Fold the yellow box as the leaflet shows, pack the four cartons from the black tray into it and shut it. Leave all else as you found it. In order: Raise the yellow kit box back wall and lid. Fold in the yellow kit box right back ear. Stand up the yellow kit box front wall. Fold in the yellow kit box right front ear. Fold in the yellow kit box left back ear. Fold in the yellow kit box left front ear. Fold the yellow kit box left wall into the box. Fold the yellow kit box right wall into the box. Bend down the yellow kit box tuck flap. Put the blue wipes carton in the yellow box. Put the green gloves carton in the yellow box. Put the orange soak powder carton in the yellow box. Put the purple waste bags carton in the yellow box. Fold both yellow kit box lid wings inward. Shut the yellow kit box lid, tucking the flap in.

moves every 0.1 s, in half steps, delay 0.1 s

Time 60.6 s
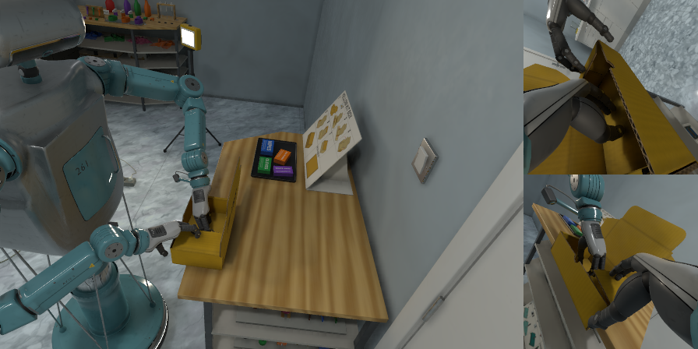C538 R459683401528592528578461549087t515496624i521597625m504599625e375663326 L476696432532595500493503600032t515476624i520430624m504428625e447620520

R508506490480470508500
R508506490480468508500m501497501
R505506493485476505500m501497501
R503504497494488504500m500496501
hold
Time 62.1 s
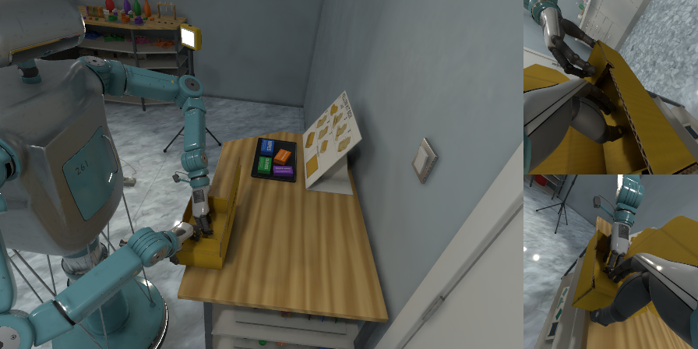C538 R464685398508598517540481590068t515505624i521588625m504590625e404647315 L476696432532595500493503600032t514476624i520431624m504428625e447620520

R518506503495468502500t500505500i500495500m500495500
R516508502495472502500t500505500i500495500m500495500 Lt501501500
R514512503493478502500t500504500i500495500m500500501
R512516502491482501500t500504500i500495500m500501500
R512518502490484503500t500504500i500501500
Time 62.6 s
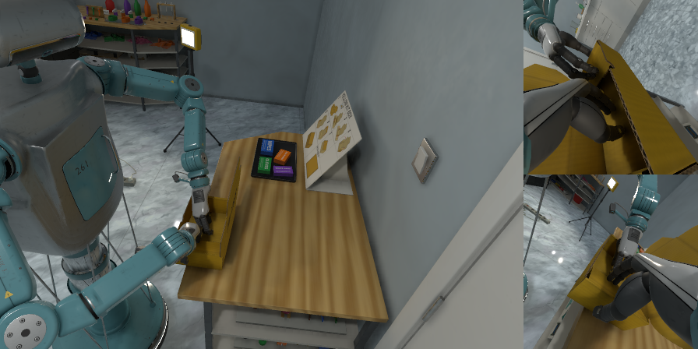C538 R467687399503599513516487598056t515512624i521581625m504585626e413645319 L476696432532595500493503600032t514476624i520431624m504428625e447620520

R509520499493490502500t500504500i500502500
R507520498493496502500t500504500i500502500
R503520497493500502500t500504500
R501520496491500501500
R500520494t500503500
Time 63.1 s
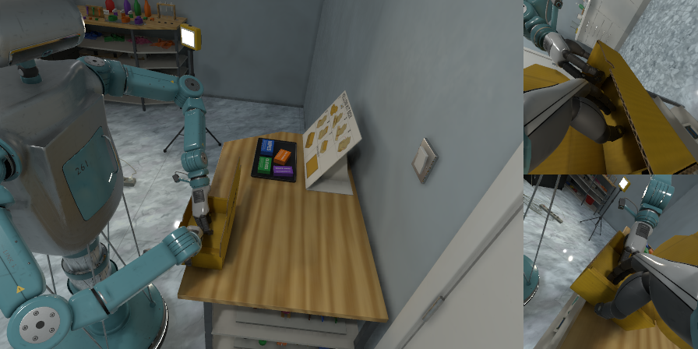C538 R468691398501600507510493599051t516518624i521582625m504586625e417645322 L476696432532595500493503600032t514477624i520431624m504428625e447620520

R501518492494502500500t500503500
R502514490494502500500
R502508488496500500500t499503500
R502506488496500500500
R503506486496500500500t500503500i500499500
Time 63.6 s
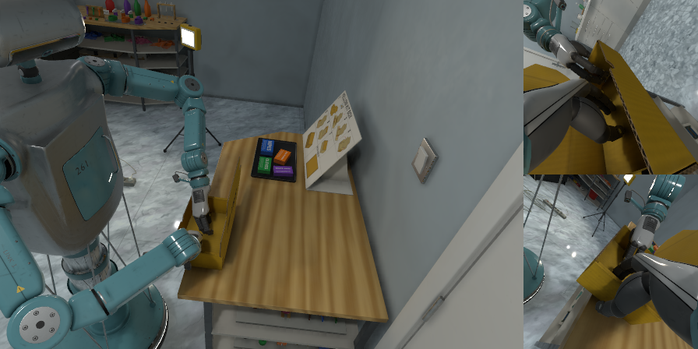C538 R468694396501600502510497599048t515521624i521583625m504586625e417645322 L476696432532595500493503600032t514476624i520431624m504428625e447620520

R501506485496500500500t500503500i500499500
R502506488i500499500
R503504493497500501500t500503500i500499500
Ri500499500
R503500499t500503500
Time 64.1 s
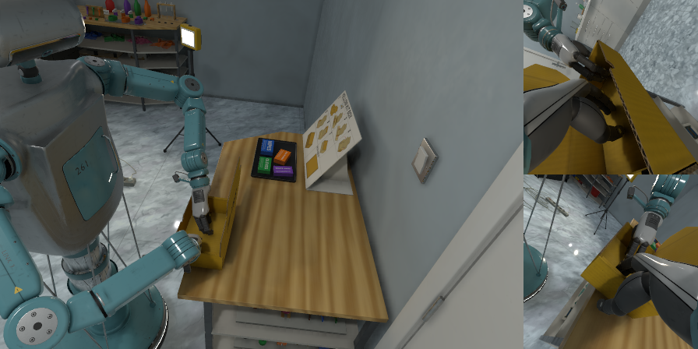C538 R468695393500600500510500600045t515525624i522585625m504586625e417645321 L476696432532595500493503600032t514476624i520431624m504428625e447620520

Ri500499500
R503500499t500502500
Rt500502500
R503500499t500502500
Rt500502500
R503498499t500502500
Rt500502500
Rt500502500
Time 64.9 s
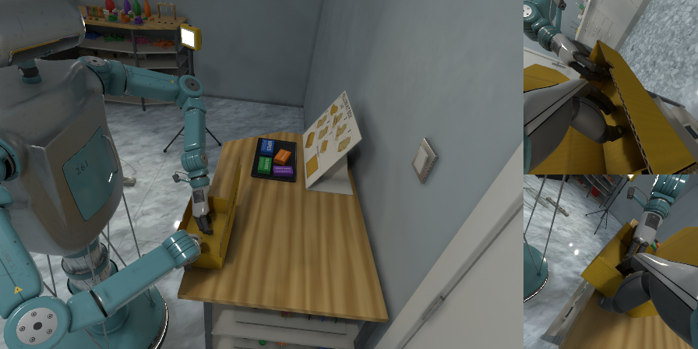C538 R468694393500600499510501600041t516530624i522586625m504587625e417644321 L476696432532595500493503600032t514476624i520431624m504428625e447620520

hold
R503500499t499502500
hold
Rt500500499i499496500m500499500
R502500501t501509497i499490500m500495500
Rt502519492i499483499m500491499
Rt503525489i499479497m500489498
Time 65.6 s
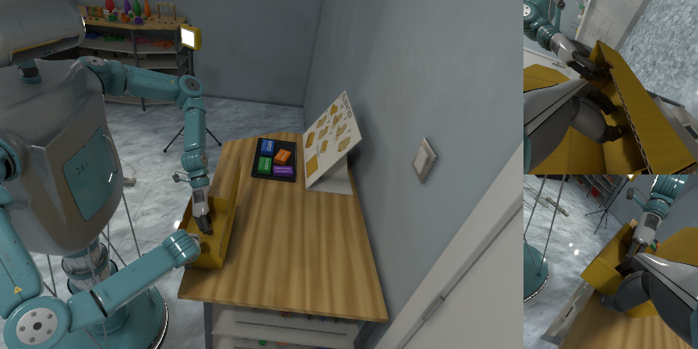C538 R468694393500600499510500600032t516537623i521584625m504585625e417644321 L476696432532595500493503600032t514476624i520431624m504428625e447620520

Rt502518492
Rt502515494i500481497m500492499
Rt502515493
R503500497t502516493i500481497m500492499
Rt502517492i499481496m500492498
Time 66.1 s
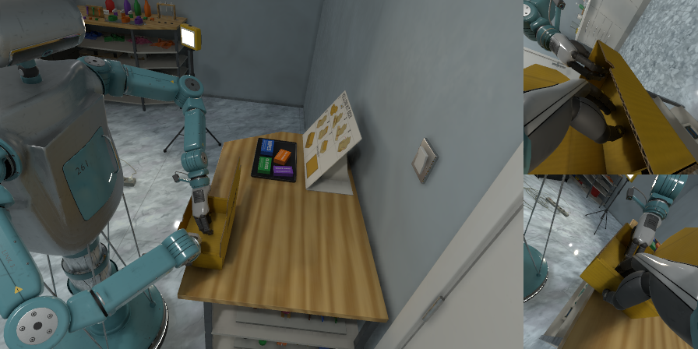C538 R468694393500600500510500600017t516545620i521577625m504578625e417644321 L476696432532595500493503600032t514476624i520431624m504428625e447620520

Rt502517492i499482496
R502498501t502517492i499483496m500493499
hold
Rt502516492i500485496
Rt502517492i500487497m500497500
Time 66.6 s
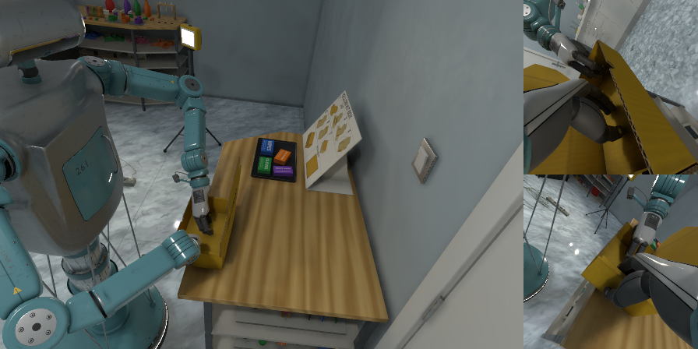C538 R468694392500600499510501599005t517550619i521569624m504571624e417644321 L476696432532595500493503600032t514477624i520431624m504428625e447620520

Rm500496499
Rt502517492i499487497
Rt501513494i499490498
R502500507t500505498i500497499m500499500
R503502510t500500499i501501499m500501500
R502504511t500499499m500502500
R502506511t500499499i500503500m500503500
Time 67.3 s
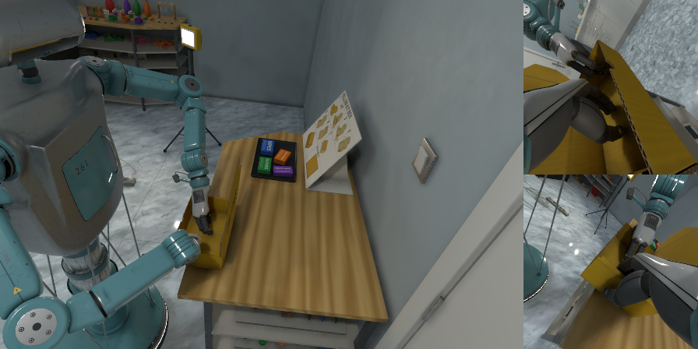C538 R468694393500600499510501599008t516547621i521569624m504570624e417644321 L476696432532595500493503600032t514477624i520431624m504428625e447620520

R502508511t500500499i500503501m500503500
R502504511t500494500i500506501m500506500
R501476509t499482502m500505501
R502444505t499477502m500502501
R504426501t499479502i500500501m500499501
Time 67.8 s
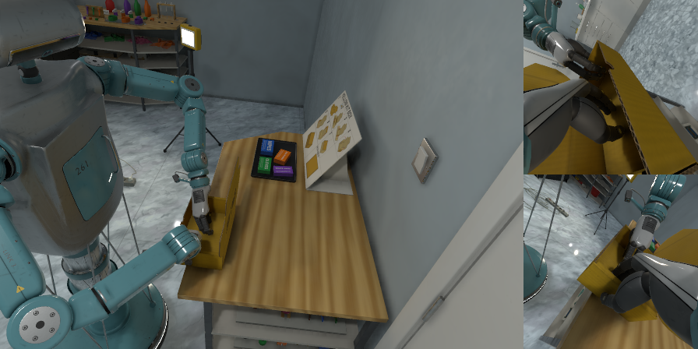C538 R468690395500600499510500600027t516533622i522575625m504577624e418644322 L476696432532595500493503600032t514477624i520431624m504428625e447620520

R503428497t500491502i500498501m500497501
R507454477t500499501i500496501m500496501
R511480459i500497500m500497500
R510496467
R506502489e499492491
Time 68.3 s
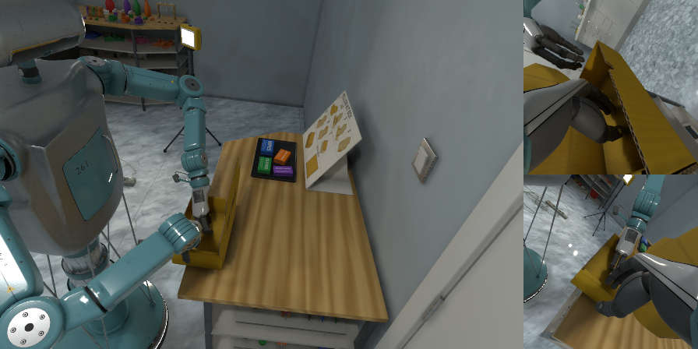C538 R469677389500600499510500600037t515521625i521572626m504573625e419638317 L476696432532595500493503600032t514477624i520431624m504428625e447620520

R503514499
R503524499
R501530496
R501532496
R502534494
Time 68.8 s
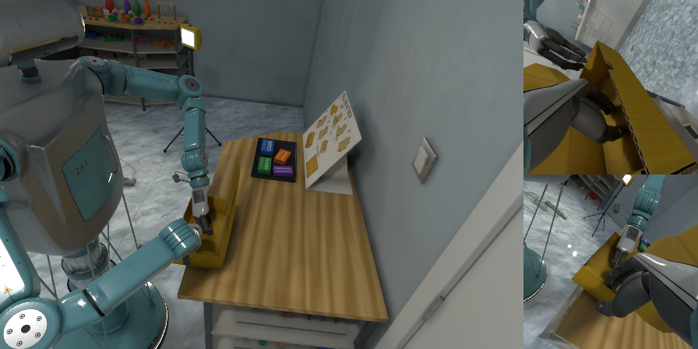C538 R469680389501600501510499600035t515521624i522570625m504572625e419638317 L476696432532595500493503600032t514476624i520430624m504428625e447620520

Ri499503501
Rm500501501
Ri499504502
hold
Ri499505502m500502502
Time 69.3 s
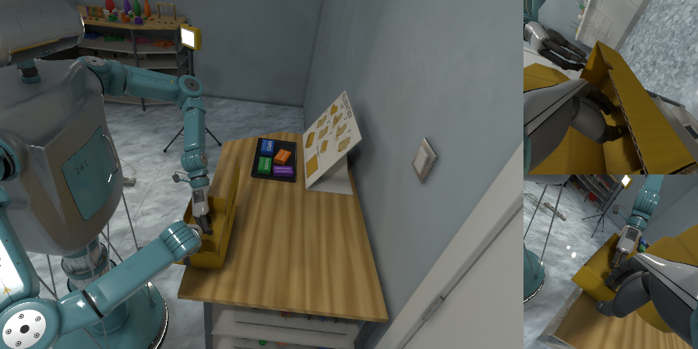C538 R469680389501600503510497600034t515521625i522570625m504571625e418638317 L476696432532595500493503600032t514476624i520430624m504428625e447620520

hold
Ri499506502
R501520492t500497500i498509501m500505501
R502484488496502499500t500492500i498517501m500512501
R504442482500504494500t500489500i498521499m501516500
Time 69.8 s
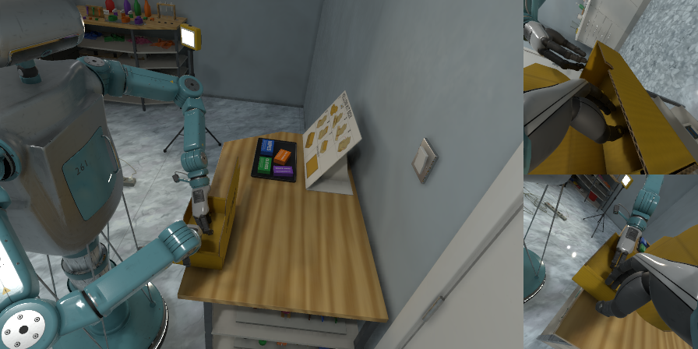C538 R469680388501600502510498600039t515520625i521574626m504575626e418638316 L476696432532595500493503600032t514476624i520431624m504428625e447620520

R508412478512508485500t500491500i500510499m500510499
R509410469520510480500i501500499m500503499
R511416466524510477500i501495500m500498500
R512422468526510476500i501496500
R515426471527512478500
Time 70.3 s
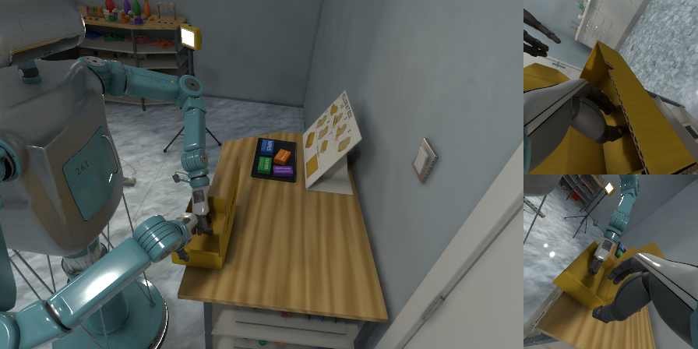C538 R472658382518597516516481597061t515510625i520586625m504586625e411632307 L476696432532595500493503600032t514477624i520431624m504428625e447620520

R519434477528516483500m500499500
R525448490529520492500
R530462505531520503500
R534470513531520509500
R535474515530522511500
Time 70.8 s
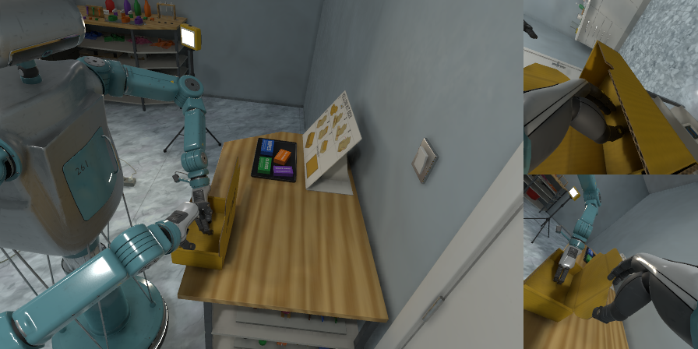C538 R478642380530588537528455585060t515510625i521585625m504585626e403630301 L476696432532595500493503600032t514477624i520431624m504428625e447620520

R536474518530522511500
R536474518530522511500
R535474520530522511500e509508510
R535474520531522509500
R535472520529520509500
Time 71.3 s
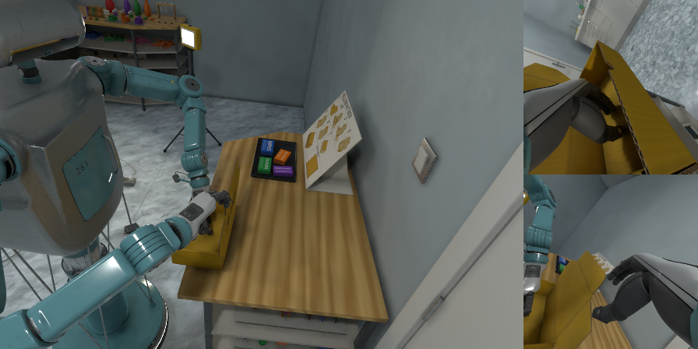C538 R487634385530578554549438562060t515510625i521585625m504585626e406633305 L476696432532595500493503600032t514477624i520431624m504428625e447620520

R532476518526518510500
R519486511517512506500
R507496505
hold
hold
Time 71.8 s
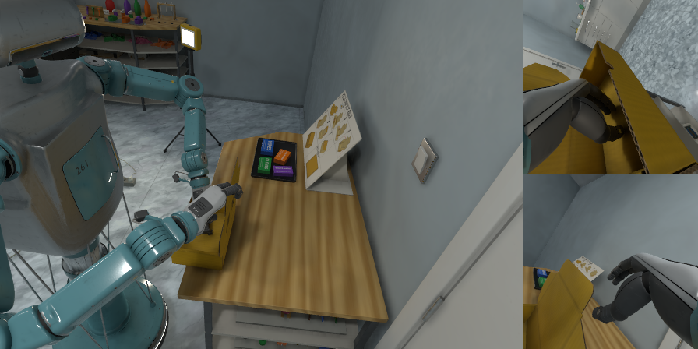C538 R491629389532571563558433546060t515510625i521585625m504585626e408635307 L476696432532595500493503600032t514477624i520431624m504428625e447620520

R504520517 L500526511
R504536534499498497500
R505544544497496497500
R503542544
R503542544499498497500
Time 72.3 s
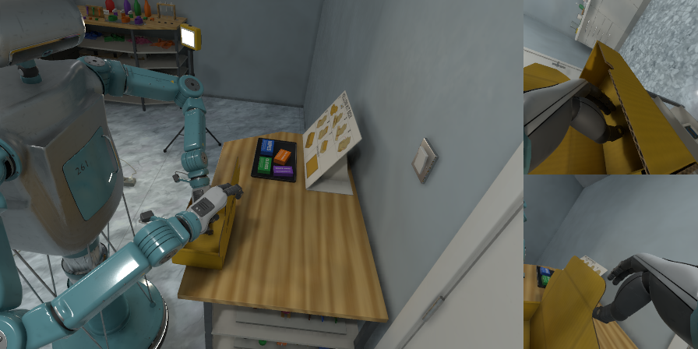C538 R492636396533571562556433548060t515510625i521585625m504585626e409639311 L476696432532595500493503600032t514476624i520430624m504428625e447620520

R504540540497496497500
R504528529493488491500
R503510514487480482500
R499502504489478477500
R493500502495480473500
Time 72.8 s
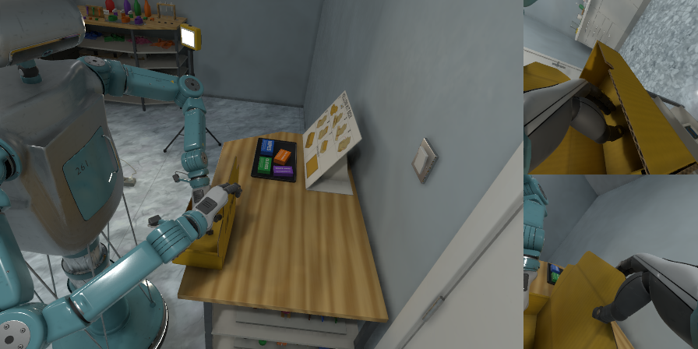C538 R492643403533572561544431557060t515510625i521585625m504585626e413642316 L476696432532595500493503600032t514476624i520430624m504428625e447620520

R489502500499482470500
R489502500499482468500
R491504501499482470500
R491504501497480469500t497501500
R490506503492480469500t495501500
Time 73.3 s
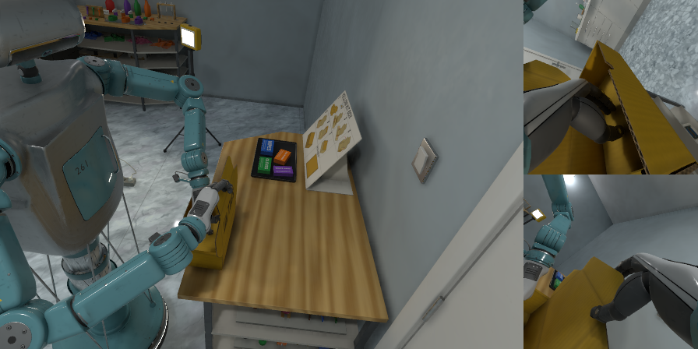C538 R489643403541563566514424563061t519508625i520585625m504585626e410648319 L476696432532595500493503600032t514476624i520430624m504428625e447620520

R490508503488480470500i501499501
R492510504486480469500t492502500i502498501
R494512504483480470500t491501500
R494514504481482471500t492501500i502500500
R495516507476484472500t494504500i501498500m500498500
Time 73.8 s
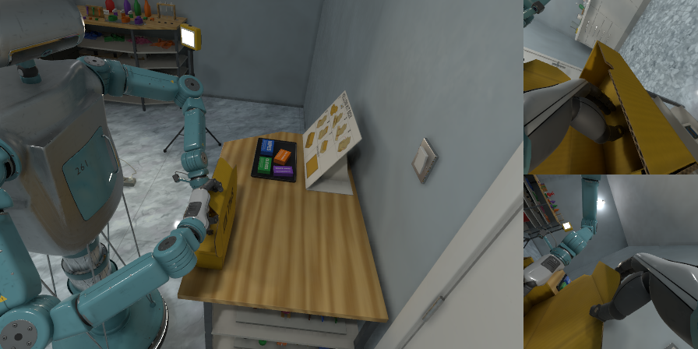C538 R485644404545560567484432572060t521510625i520585626m504585626e411650322 L476696432532595500493503600032t514476624i520430624m504428625e447620520

R495520509474488471500t495506499i501496499m500497499
R496520509472490472500i501496500e511484489
R498522510471494474500t495502500m500499500
R500522511469496475500t496498500m500501500
R500524511467500479500i502499500
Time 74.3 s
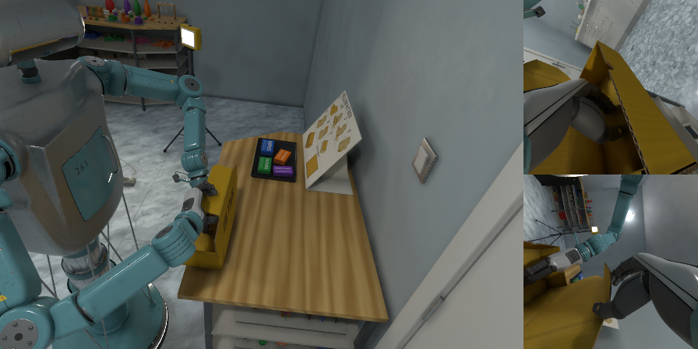C538 R484647405555561557465455582051t519516624i519583625m504582625e413647320 L476696432532595500493503600032t514476624i520431624m504428625e447620520

R502522507470504482500t497496500
R504510500493504497500t497495500i502501500m500501500
R508496490514504514500t498498500i502499500m500496500
R509488486524506522500t498495500i501500500m500500501
R507484486528506523500m500501500
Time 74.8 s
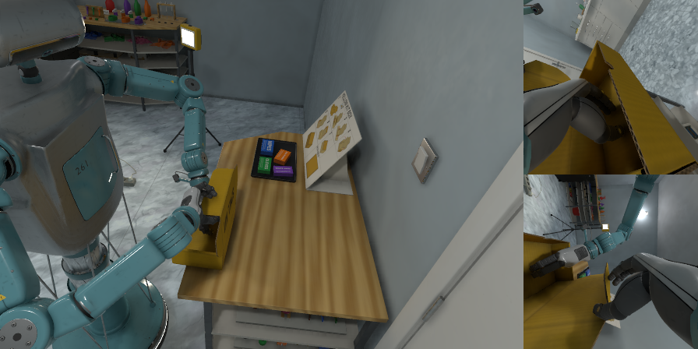C538 R483648405557563552466461585054t517514624i520585625m504581625e413645319 L476696432532595500493503600032t514476624i520430624m504428625e447620520

R506480483528506523500m500503500
R507478481528508523500 L498520510
R507472477528510523500 L496490518509498505500
R504468472527512525500 L490452526512498509500i501499501
R503462469525516524500t499498500i500501500 L488420526512500507500t500502500i501499500
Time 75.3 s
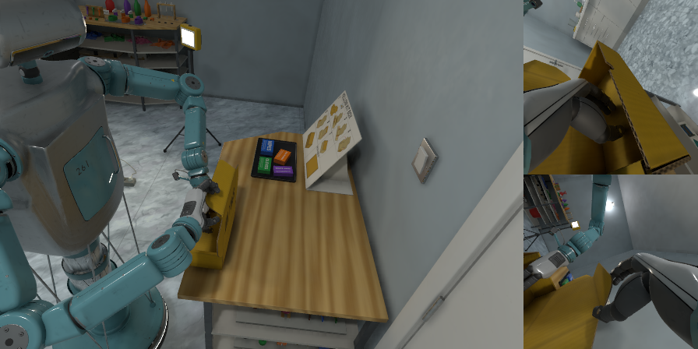C538 R485641400548559564483434574058t516511624i521584625m504584625e409648319 L475694434529596503492499600034t515477624i521428625m504428625e447619520

R499464468519516522500 L485414529511498506500i500499500
R486480475499508519500e488468463 L490428545505494508500e486434537
R471498487478498518500e500448455 L495446564499492508500e469446555
R462506492468492516500e507444458 L498460578495488507500
R460508493466490517500 L499470583493486506500
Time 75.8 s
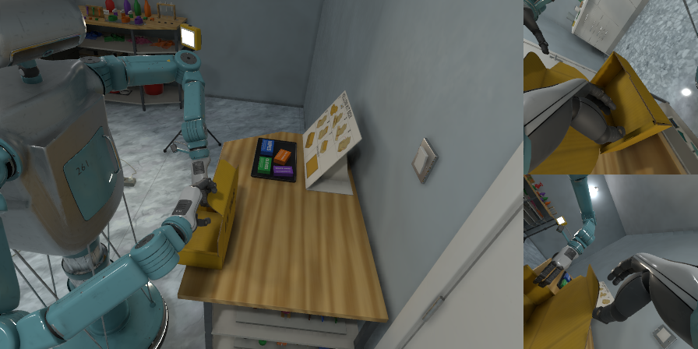C538 R480636394541568561501433574060t515509624i521584625m504584625e406642311 L472676447523597508488495599036t515478624i521428625m504428625e444602530

R462510494466492517500 L498474585493486506500
R462510492467492515500 L501476584493486506500
R462510494467492515500 L507482584494484504500
R460512498464492516500 L513490584497484503500
R458524510465492515500 L522500583499482502500
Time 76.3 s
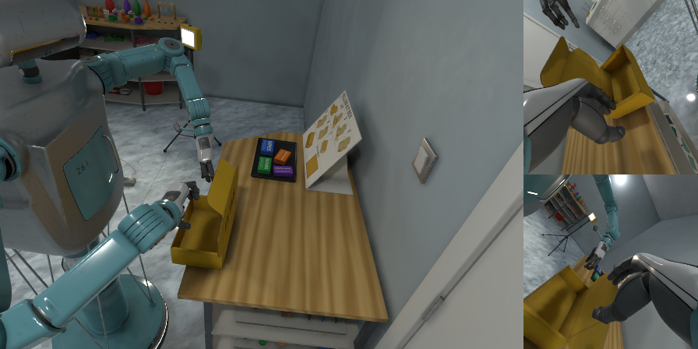C538 R469639391526589538503460592060t515509624i521584625m504584625e409630305 L473669469518598505474500597036t515478624i521428625m504428625e426597547

R457538524467492513500 L529508581501482498500
R455556545473494509500 L532510580501482496500
R455568562479498505500 L532510574501482496500
R454574571480498503500 L519506546501488498500
R456576571482498504500 L506502517
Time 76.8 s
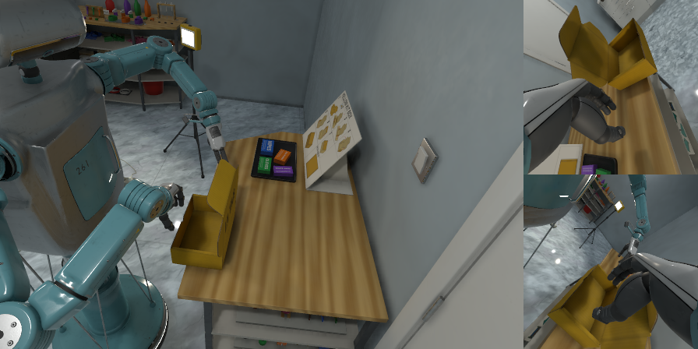C538 R457653401516598514501485599060t515509624i521584625m504584625e417630310 L480671490519598507459501591036t515478624i521428625m504428625e414599554

R459578570482498502500
R463580570484498503500
R476584564489498502500
R491592559494500500500
R502596552 L501500498
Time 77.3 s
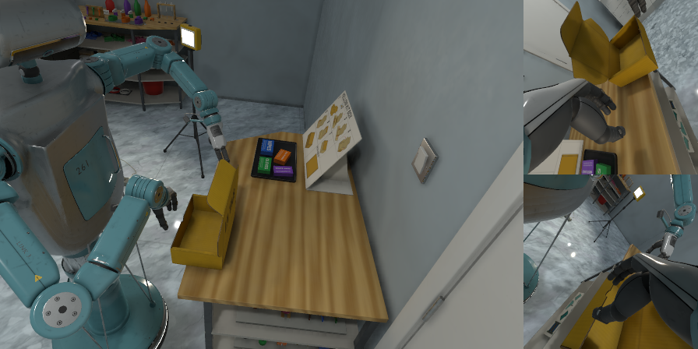C538 R448675418514599500500500600060t515509624i521584625m504584625e424642326 L480671491519598508458501591036t515478624i521428625m504428625e413599554

R507592545500500500500
R505558527
hold
R500502500
R500500500
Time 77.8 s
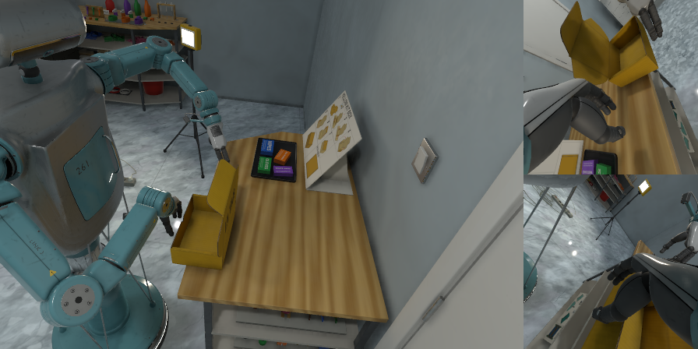C538 R449690426514599500500500600060t515509624i521584625m504584625e422650335 L480671490519598508459501591036t515478624i521428625m504428625e413599554

R504500500 L501502503500498500500t500504500i500496500m500496500
R527500497499498497500 L509506521497490501500t500509500i500491500m500491500
R551500496500498496500 L517510540497480503500t500514500i500486500m500486500e490496505
R562500495500498494500 L522512551494474504500t500517500i500483500m500483500
R564502494500498494500 L522510549494474504500t500514500m500487500
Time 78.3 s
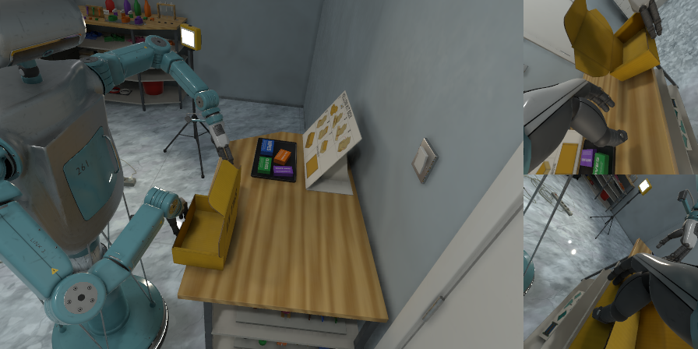C538 R456690426516599500499500600060t515509624i521584625m504584625e424648336 L483672496517598508450502586057t515489624i521417625m504417625e412599555

R564502494500498494500 L520512548494474504500
R562502493500498494500 L522512551494474504500
R562500493500498494500 L522512551494476504500
R562502495500498494500 L522510551494476504500
R564502494 L522510551494474504500
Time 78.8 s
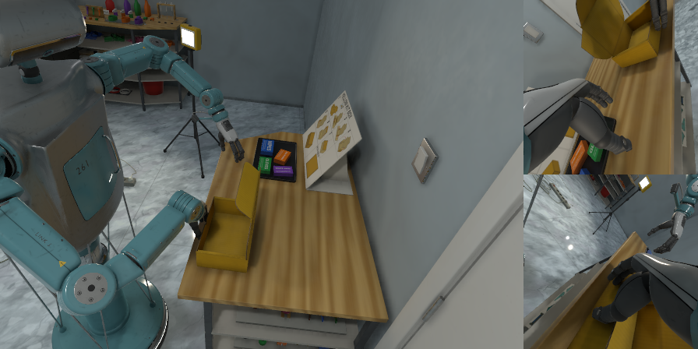C538 R473691424521598500497501600060t515509624i521584625m504584625e429645339 L488675509511599505431504572078t515500624i521407625m504407625e410599556

R562502493502498494500 L522512551494474504500
R562500493500498494500 L522512549494474504500
R552496492500498494500 L522512549494476504500
R512472479503498497500 L522512551494476504500
R470450459506496500500 L522510551494474504500
